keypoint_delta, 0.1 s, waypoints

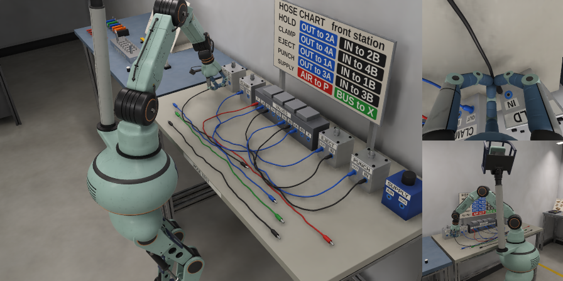R -32 963 1874, 23 97 10, 54 -22 81, 2, tips 0 -8 132, 7 7 134, -9 2 130. Base. Camera 1004, -4 56 83, 100 7 0

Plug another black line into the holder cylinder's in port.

R501499501504499505499501498t500505496i492493493m505499498 B500500500
